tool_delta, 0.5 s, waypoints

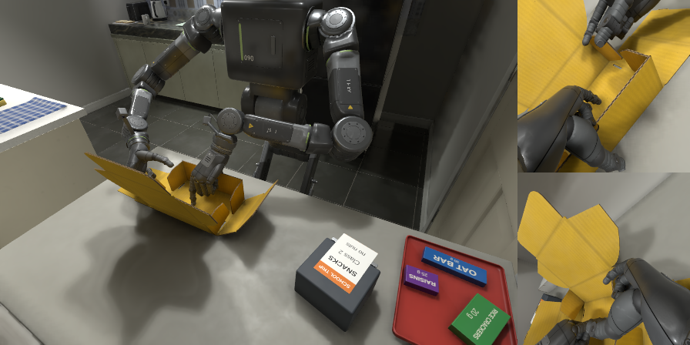R -285 442 563, 88 14 -46, -48 28 -83, 45, tips 14 4 124, 16 85 125, 6 44 74, -10 40 66, -21 39 59. L -161 522 580, 3 100 3, 73 -4 68, 67, tips 16 8 123, 15 -104 124, 6 -44 74, -10 -40 66, -22 -39 60. Base. Camera 537, -2 62 79, 100 3 0

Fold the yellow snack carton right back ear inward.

R486488504499501490501t501501500i497501499m500500500r500500499l500500500 L498503513495500500485t498499500i503512503m500500500r500500500l500500500 B500500500
